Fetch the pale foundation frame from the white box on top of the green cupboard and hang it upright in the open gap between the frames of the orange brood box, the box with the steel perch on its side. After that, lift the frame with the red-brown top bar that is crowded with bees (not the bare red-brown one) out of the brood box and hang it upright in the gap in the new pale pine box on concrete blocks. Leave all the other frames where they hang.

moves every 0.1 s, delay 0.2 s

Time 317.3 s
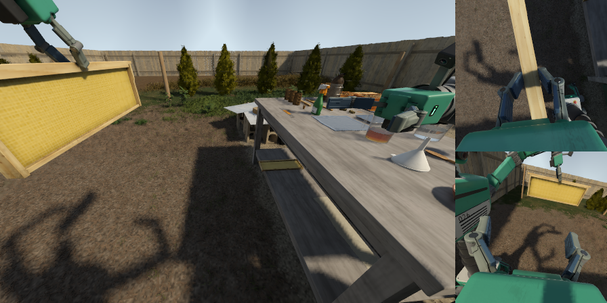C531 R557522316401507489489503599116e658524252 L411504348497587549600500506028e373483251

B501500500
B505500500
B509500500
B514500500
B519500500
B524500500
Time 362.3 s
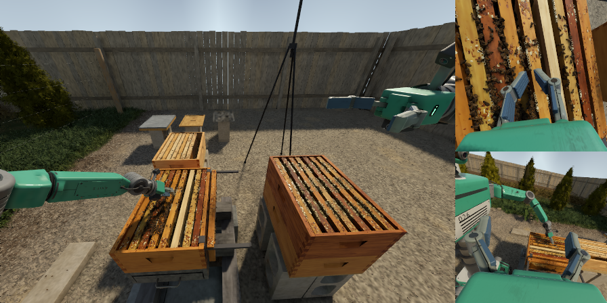C531 R557522316401507489489503599116e658524251 L424649383535578552589456506014e376562287

L499509499
L502509499
L504506499500500500500
L507502499
L510502499
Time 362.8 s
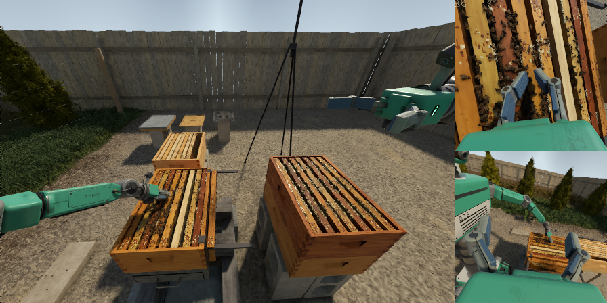C531 R557522316401507489489503599116e658524251 L421653383540575553587450505013e376569285

L512501499
L513501499
L514501499
L514502499
L511501498
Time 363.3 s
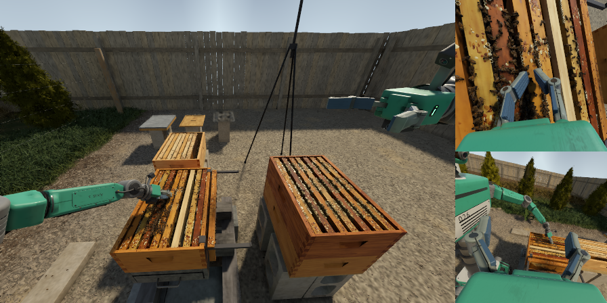C531 R557522316401507489489503599116e658524252 L423653384539575553587451506013e378568287

L506497498
L502492498
L496488498
L488487498
L477490497
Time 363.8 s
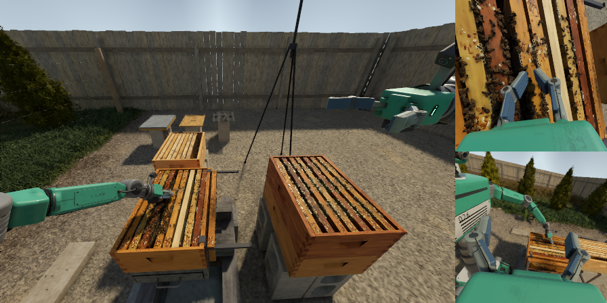C531 R557522316401507489489504599116e658524251 L425652383540575552587450505014e377566287

L469495497
L471500498
L480504498
L490506498
L496509498
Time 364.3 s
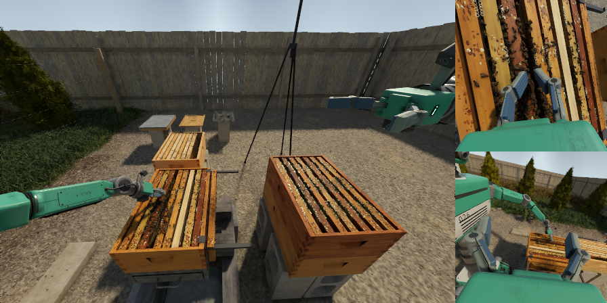C531 R557522316401507489489503599116e658524251 L414650383540575552587450505014e372568282

L501508499
L504506500
L507503500
L510502499
L509502499
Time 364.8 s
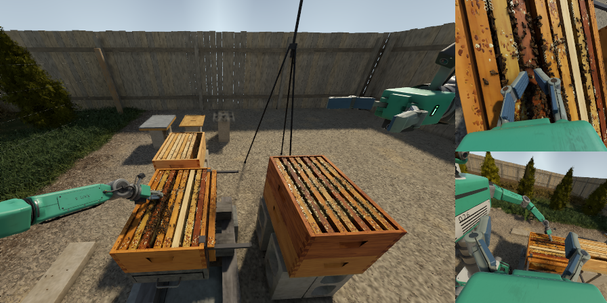C531 R557522316401507489489503599116e658524252 L412653383540575553587450505013e373571282

L506500499
L503496498
L503491498
L502487498500500501500
L501487498500500504506
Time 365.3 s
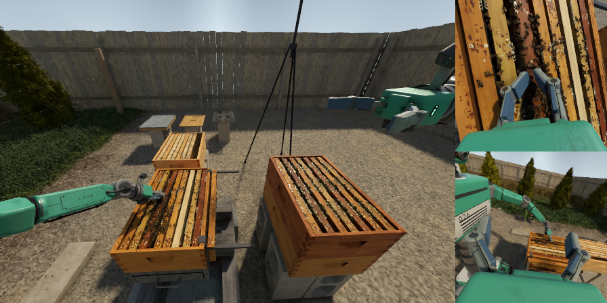C531 R557522316401507489489504599116e658524251 L414653383540575553587450505013e373570282

L502491498500500510500
L503496497500500516511
L504497497500500519500
L503497496500500520514
L503498496499499520500
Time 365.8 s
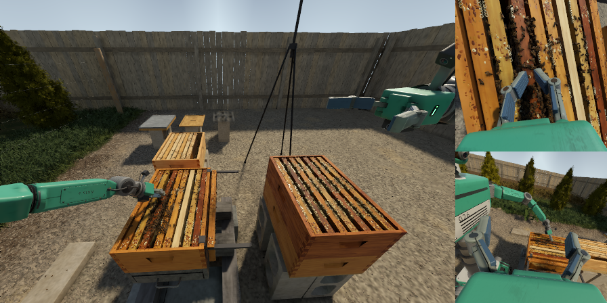C531 R557522316401507489489503599116e658524251 L415650382527581552594465505023e377555289

L502498496499499520503
L501499496500499516500
L501499497500499512500
hold
L500498498500500502500
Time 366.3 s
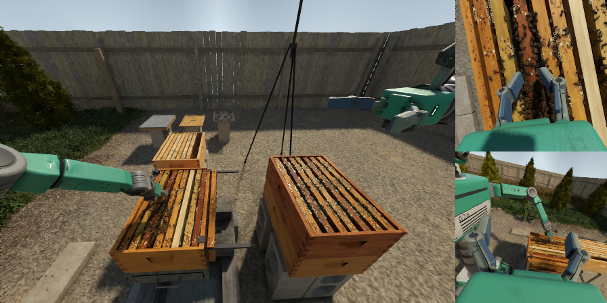C531 R557522316401507489489503599116e657524251 L416649381500585552600496506032e389544297

L499499498
hold
hold
hold
hold
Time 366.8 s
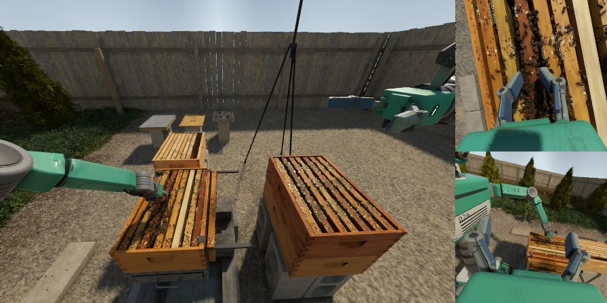C531 R557522316401507489489503599116e658524251 L416649381497586552600500506032e390544297

hold
hold
L500499498
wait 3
L499503498500501500500
L500507498500502500500
L500510498500502500500
L500509498
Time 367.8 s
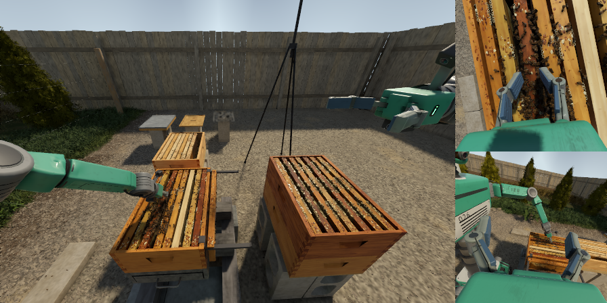C531 R557522316401507489489503599116e658524251 L417651380498586552600500505032e390545297

L500509498500501500500
L500508499
L499508499
L499508498
L499507498
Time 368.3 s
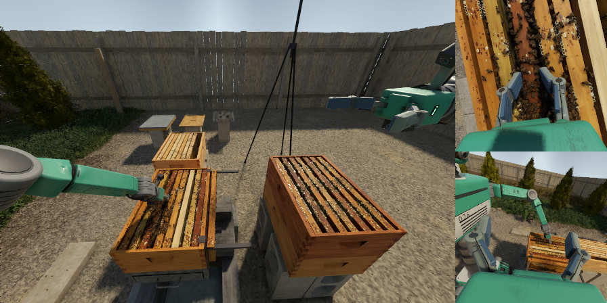C531 R557522316401507489489503599116e657524251 L417656380499586552600500503032e391549298

L499505498500500500468
L499503498
L499502498
L499501498
hold
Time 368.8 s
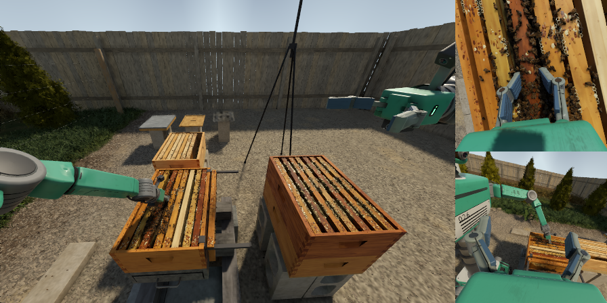C531 R557522316401507489489503599116e657524252 L417657380498585552600500503028e391550298

hold
R492495510500502504500 L500493498
R484491522501504508500 L500486499
R478489532501505511500 L499479500
R477487533501506512500 L499473500
R476486535501507513500 L500467498
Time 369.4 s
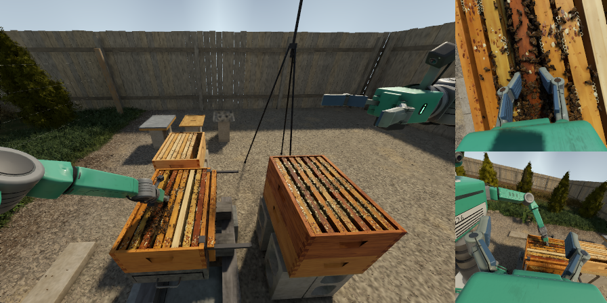C532 R553520322400500492492502600116e654521257 L417656380498586551600500503028e391547297

R476486536501507514500 L500462499
R476487536501507514500 L500456499
R476487536501507514500 L500453499
R476486536501507514500 L500450499
R476486536501507514500 L500450499
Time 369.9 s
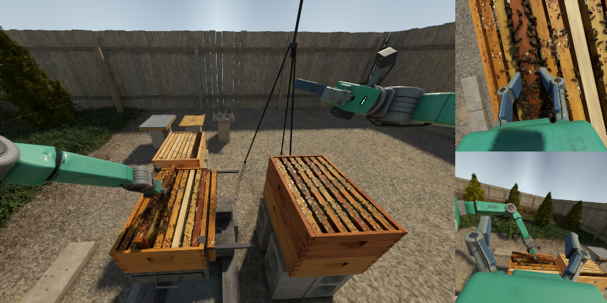C532 R541515341403477503503501600116e645521274 L417639379498586551600500503028e387534294

R476486536500507513500 L500450499
R476486536500507513500 L501449499
R477486536501507514500 L501449499
R477486536501507514500 L500450498
R477486536501507514500 L498450492
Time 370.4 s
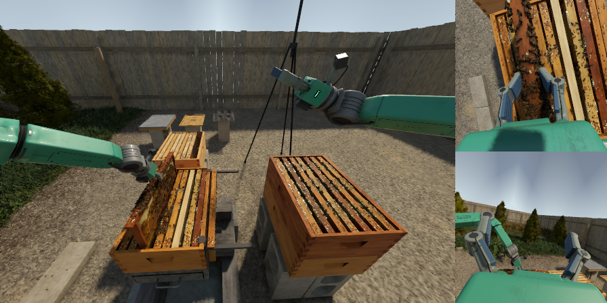C532 R528508361411456513513502599116e631526292 L417616379498586551600500503028e383520289

R477486536501507514500 L498449485e491473482
R477486535501507514500 L496449476501499500500
R478486535501507514500 L495450470
R478486536500507514500 L494450466501498500500
R478486534500507513500 L494451466
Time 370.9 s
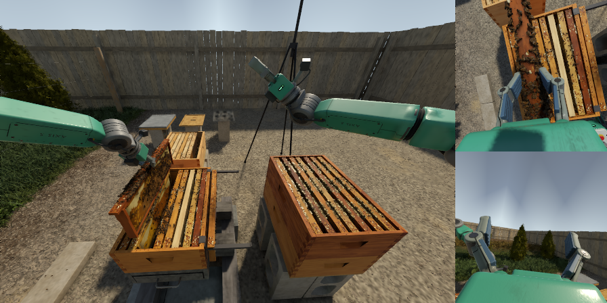C532 R516503380426436521523505597116e610535306 L416593372498586551600500503028e377505277

R482488528500506511500 L494451467
R488491520501505509500 L494451467501499500500
R495494510 L495451467
L496453468501499500500
L498461474
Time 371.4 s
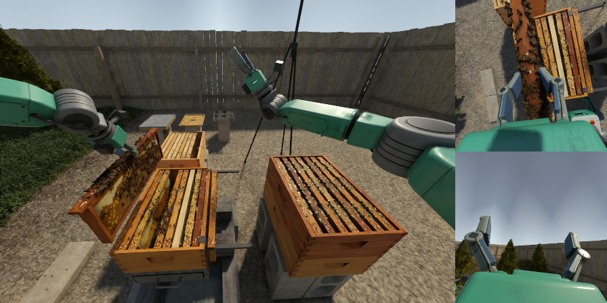C532 R506498396442423527531509595116e590539313 L413570356497586551600500505028e369495259

L499471481501499500500
L500483490
hold
hold
hold
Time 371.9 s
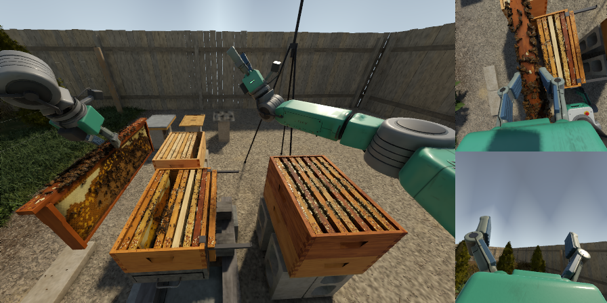C531 R507498396442423527532509594116e590540313 L411557347497586551600500507028e365493250

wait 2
R502497497 L502495498
R503496496 L503494498
R504495496
hold
L502495498
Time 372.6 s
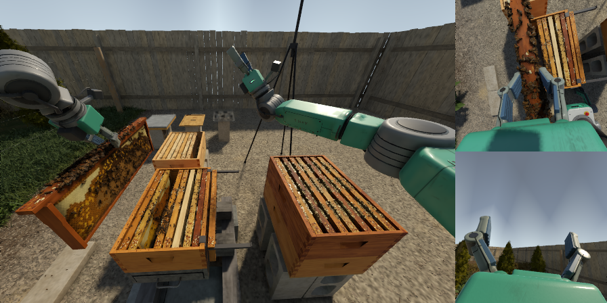C532 R507497396442423527532509594116e590539313 L411557347497586551600500507028e365492250

hold
hold
R502498497 B500499500
B499496501
B499491503
B498486504
